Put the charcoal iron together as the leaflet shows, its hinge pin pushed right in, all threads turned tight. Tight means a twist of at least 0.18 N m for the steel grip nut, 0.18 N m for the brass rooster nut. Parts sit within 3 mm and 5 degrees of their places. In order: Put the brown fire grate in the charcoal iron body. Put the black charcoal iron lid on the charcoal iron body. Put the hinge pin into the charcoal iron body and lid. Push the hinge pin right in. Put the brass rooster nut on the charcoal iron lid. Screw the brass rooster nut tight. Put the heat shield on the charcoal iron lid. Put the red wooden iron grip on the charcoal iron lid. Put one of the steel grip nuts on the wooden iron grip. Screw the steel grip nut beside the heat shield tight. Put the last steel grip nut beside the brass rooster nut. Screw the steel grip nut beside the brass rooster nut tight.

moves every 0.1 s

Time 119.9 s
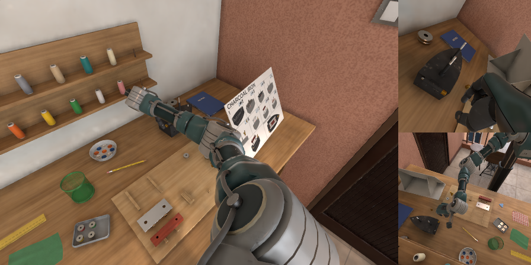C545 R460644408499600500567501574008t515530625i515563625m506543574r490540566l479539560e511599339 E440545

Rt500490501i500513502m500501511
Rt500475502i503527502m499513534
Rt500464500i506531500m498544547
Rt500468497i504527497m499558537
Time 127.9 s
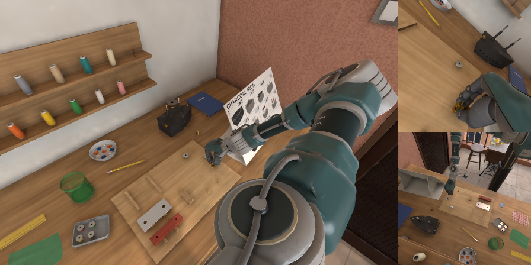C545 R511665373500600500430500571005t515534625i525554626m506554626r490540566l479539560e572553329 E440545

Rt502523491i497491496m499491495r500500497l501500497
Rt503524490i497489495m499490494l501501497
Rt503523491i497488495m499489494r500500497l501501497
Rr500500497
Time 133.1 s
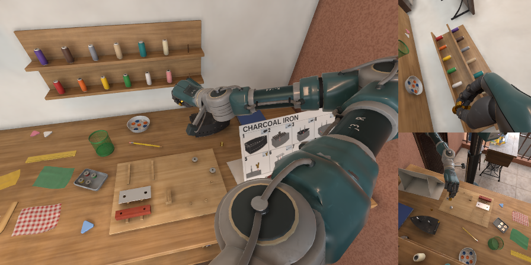C545 R481600391482576563423449539002t515537624i524554626m507555625r490543555l478542551e579546321 E440545

B447445575
B448445574
B449447571
B450449569
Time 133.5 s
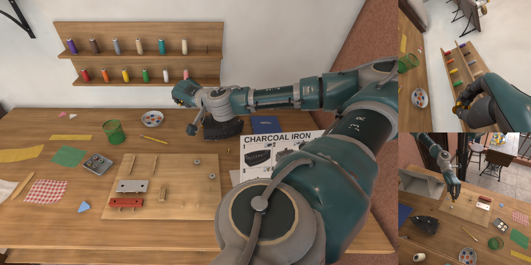C545 R481600391482576563423449539002t515537624i524554626m507555625r490543555l478542551e579546321 E440545

B452451567
B454453564
B457455561
B459459556
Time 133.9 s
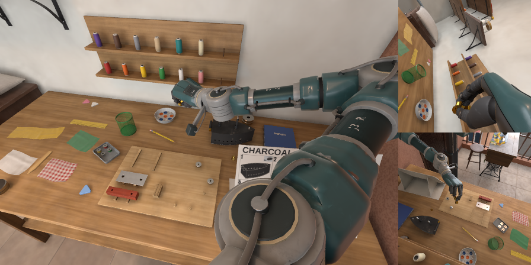C545 R481600390482576563423449539002t515537624i524554626m507555625r490543555l478542551e579546321 E440545

B463462552
B466466547
B470470542
B473475536
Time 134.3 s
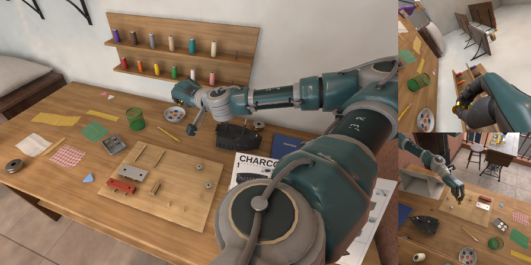C545 R481600390482576563423449539002t515537624i524554626m507555625r490543555l478542551e579546320 E440545

Rt504522491 B477479530
B482483524
B487487518
B492492512
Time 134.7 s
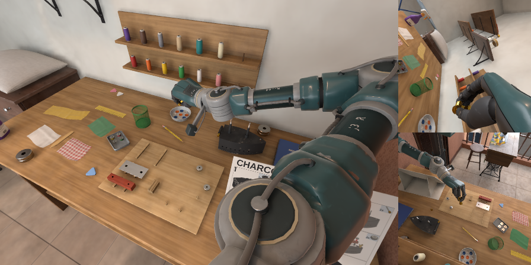C545 R481600390482576563423449539002t516537624i524554626m507555625r490543555l478542551e579546320 E440545

B496497505
hold
hold
hold
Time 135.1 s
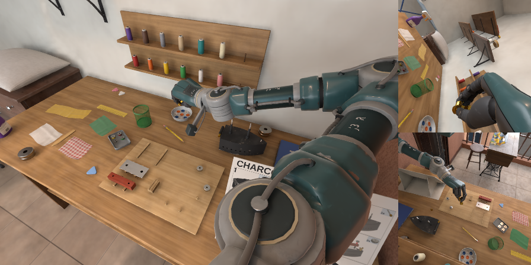C545 R481600390482576563423449539002t516537624i524554626m507555625r490543555l478542551e580546321 E440545

hold
hold
R500504498e500505500
R499511498e500513500
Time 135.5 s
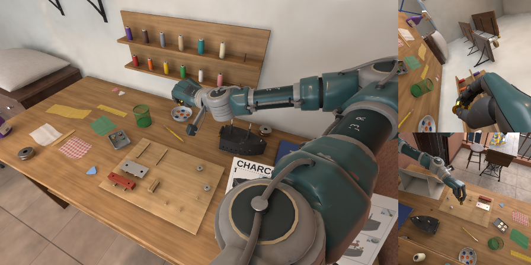C545 R481601390482576563423449539002t516537624i524554626m507555625r490543555l478542551e579546320 E440545

R499520498e500521500
R500524499e500525500
R500524499e500525500
R500518499e500522499
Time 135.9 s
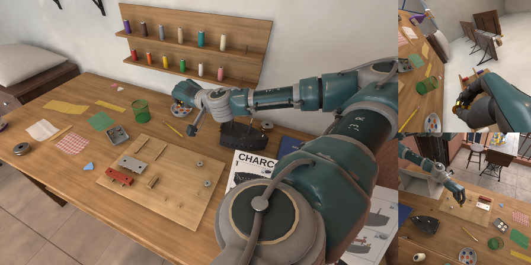C545 R481601390482576563423449539002t516537624i524554626m507555625r490543555l478542551e579547321 E440545

R499510499
hold
hold
R500500498
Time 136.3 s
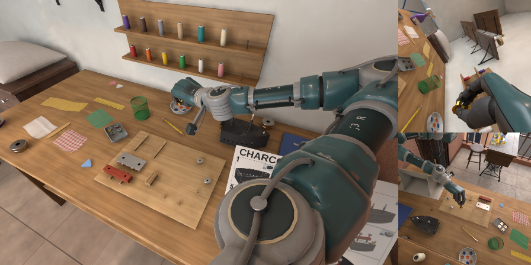C545 R481600390482576563423449539002t516537624i524554626m507555625r490543555l478542551e579545321 E440545

hold
hold
R512500499498501499500
R526500500496502499500
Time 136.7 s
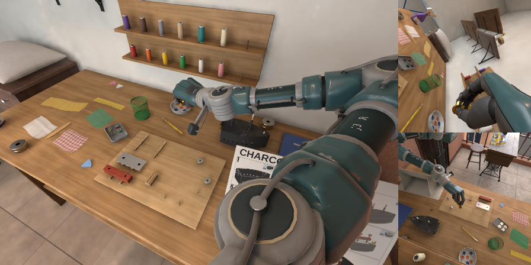C545 R484601390483577561423451541002t516537624i524554626m507555625r490543555l478542551e580545320 E440545

R540500500493503499500
R547501501491503499500
R553501502490503499500
R556501502490504498500
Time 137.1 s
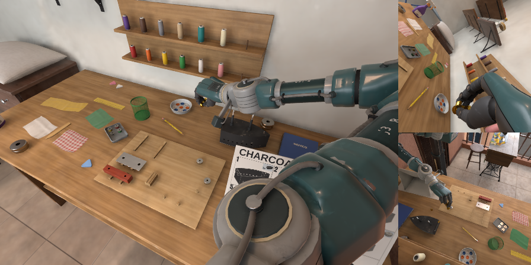C545 R503601391486584552424457549002t516537624i524554626m507555625r490543555l478542551e586537309 E440545

R558501502490504498500
R557502502490504498500
R557502503489504498500
R557503503489504498500
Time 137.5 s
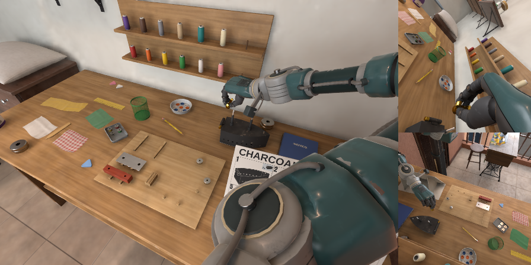C545 R527602392491591540426467559002t516537624i524554626m507555625r490543555l478542551e587526300 E440545

R557503503488505498500
R557504502486505498500t505522491
R555506503484506497500
R553509503482507497500e480485521
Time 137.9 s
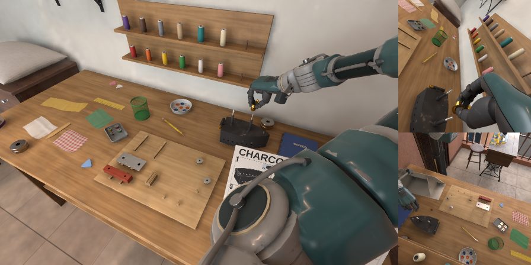C545 R547604393495597525430479568002t516537624i524554626m507555625r490543555l478542551e582516300 E440545

R548513503482507497500
R542519502482507497500
R528531501487505498500
R513541500493502498500
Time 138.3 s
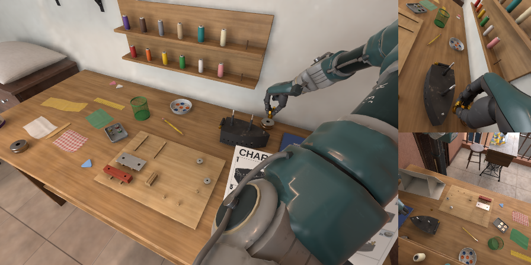C545 R565615393499600500436499577002t516537624i524554626m507555625r490543555l478542551e575516310 E440545

R503542499498500499500
R500534499
R499523499
R498515499
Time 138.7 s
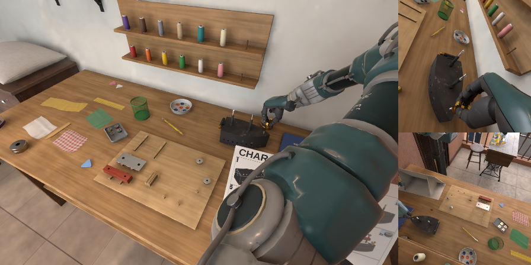C545 R566628393500600500436500577002t516537624i524554626m507555625r490543555l478542551e577525314 E440545

R498507499
R499502499
hold
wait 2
R498502502
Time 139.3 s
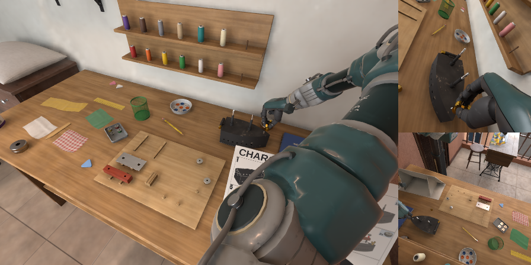C545 R566629393500600500436500577002t516537624i524554626m507555625r490543555l478542551e577526315 E440545

R496505505
R496509506
R496510505
R497508502
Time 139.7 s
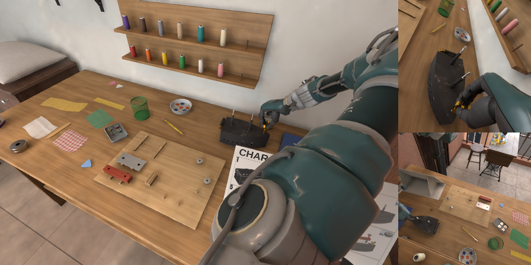C545 R565633395500600500436500577002t516537624i524554626m507555625r490543555l478542551e577529317 E440545

R498505500
R499503499
R500503499
R499503499
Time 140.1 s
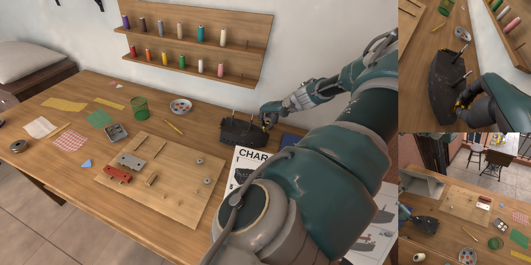C545 R565635396500600500436500577002t516537624i524554626m507555625r490543555l478542551e577531318 E440545

R499503499
R499503499t503522492m498489495
R499503499
hold
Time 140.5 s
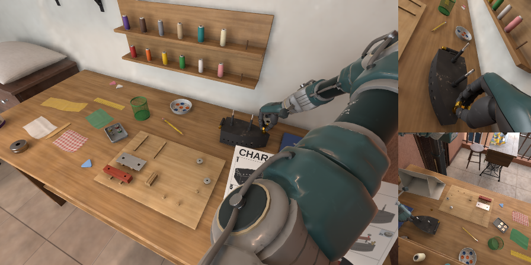C545 R565636396500600500436500577002t516536624i524554626m506554626r490543555l478542551e577532319 E440545

Rt504522491i497488495m499491495
hold
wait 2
R498501500500503500500
R498501500500515500500
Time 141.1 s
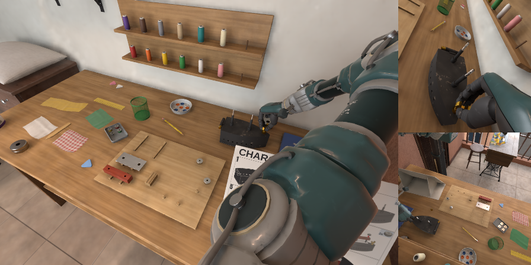C545 R565636396500600500437500577002t516536624i524554626m505554625r490543555l478542551e577532319 E440545

R499501500501529500500
R499501499501538499500t503522491m501492496
R500501499500540499500
R500501499500540499500
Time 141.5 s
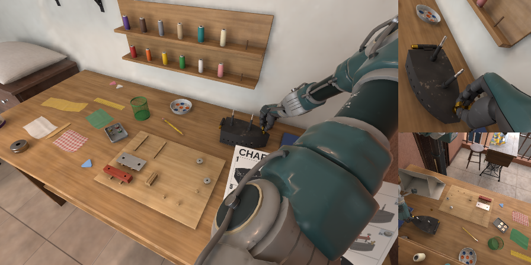C545 R565636396500600500484500599002t515537624i524553626m507555626r490543555l478542551e575526318 E440545

R499500499500539500500m499489495
R500500499500539500500e477491518
R500500499500540499500
R500500498500540499500
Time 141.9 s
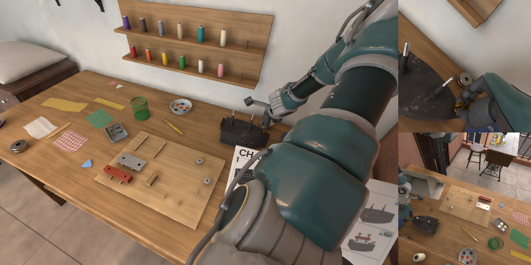C545 R565636396500600500538500592003t515537624i524553626m506555626r490543555l478542551e567522323 E440545

R500500498500539499500
R500500497500539499500
R500500497500539499500
R500500497500539499500
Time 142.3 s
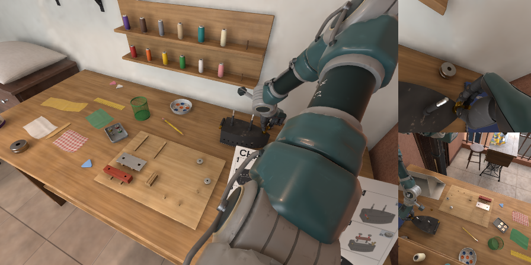C545 R565636396500600500581500559002t515537624i524554626m506555626r490543555l478542551e562524328 E440545

R500500497500538500500
R500500497500538500500
R500500496500536500500
R499500496500524500500
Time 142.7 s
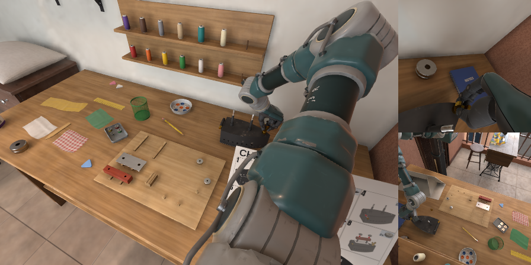C545 R565636395500600500599500517002t516537624i524554626m506555626r490543555l478542551e561531332 E440545

hold
hold
hold
Rt501511496i498494497m499494497
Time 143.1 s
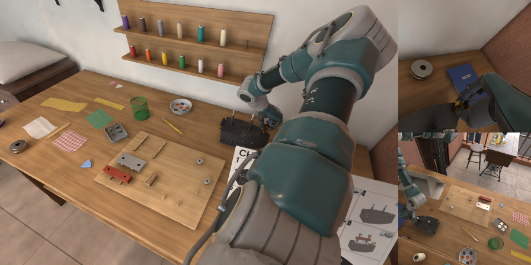C545 R565636395500600500600500508003t516537624i524554626m506555626r490543555l478542551e561533333 E440545

Rt499500500i500499500m500499500
Rt500499500i500501500m500501500
R500500498t499498500i500501500m500501500
Rt500498499i499501499m500502499
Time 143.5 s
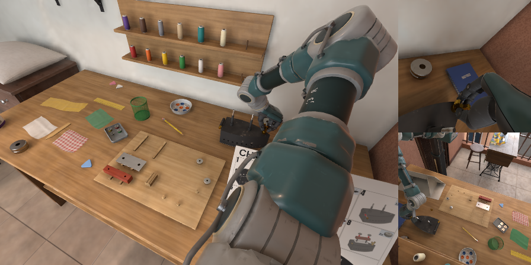C545 R565637395500600500600500508007t516535624i525557626m506557626r490543555l478542551e561533333 E440545

Rt500497500i499502500m500502500
Rt500492500i501511499m500509499r500498504l500499503
Rt499492500i500511499m500509499
Rt499495500i500508499r500498507l501498506
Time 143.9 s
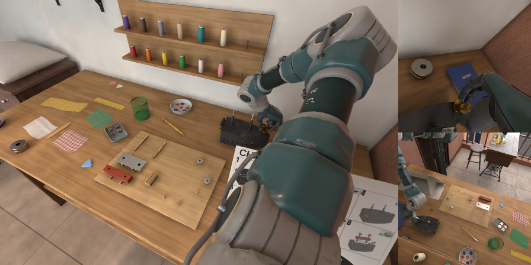C545 R565637395500600500600500508023t516528624i525566625m506566625r490541559l478541553e561533333 E440545

Ri499502500r500500504l500499504
Rr500500503l500500503
Rr500500502l500500502
R500497499r500500502
R500492499m500499500r500500502
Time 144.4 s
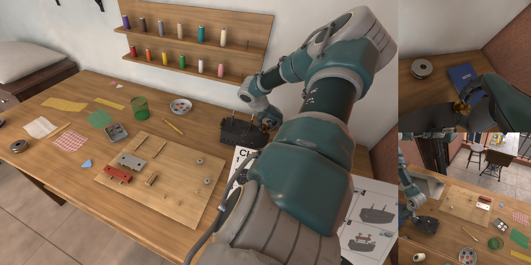C545 R565637395500600500600500509025t515527624i524567625m506567625r490541563l478540558e561533333 E440545

R500487499r500500502l501500501
R500483499
R500483499r500499501
R499485499l500499501
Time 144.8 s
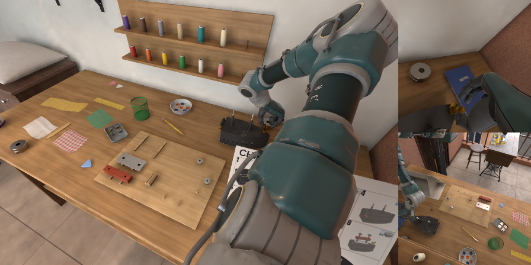C545 R565631395500600500600500509025t515527624i524567625m506567625r490541566l479540559e561529331 E440545

R499489499500489500500
R500495499500468500500
R500498498500451500500
R500499498499445501500
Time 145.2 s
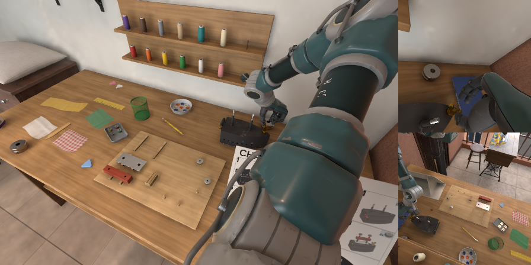C545 R565628395500600500590500544025t515527624i524567625m506566625r490540566l479539560e563522327 E440545

R500499498499444501500
R500500499500443501500
R499501499500443501500
R499500499500443501500
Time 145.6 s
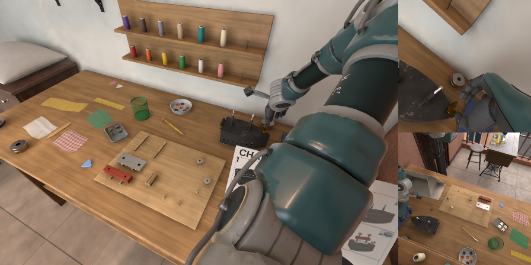C545 R565628396500600500541500591025t515527624i524567625m506566625r490540566l479539560e567516320 E440545

R500500499500444501500
R500500499500444501500
R499500499500443501500
R499500499500443500500
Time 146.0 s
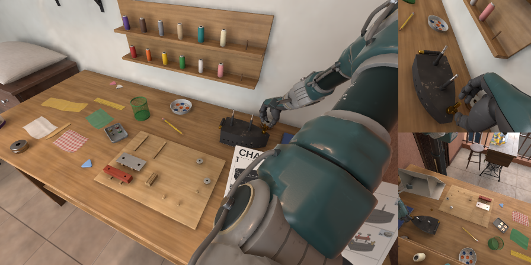C545 R565628396500600500455500590025t515527624i524567625m506566625r490540566l479539560e571520319 E440545

R500500499500444500500
R500500500499444501500
R499500500499444501500
R498500500499444500500
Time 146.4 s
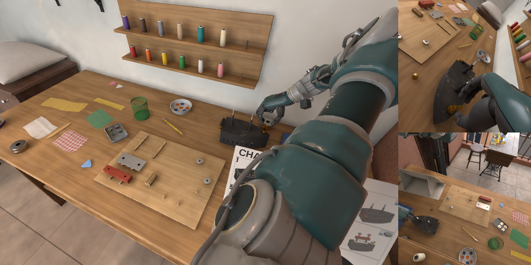C545 R565628395500600500405500531025t515527624i524567625m506566625r490540566l479539560e569533327 E440545

R498502498499456500500
R498508496499477500500
R498513496
R498516497
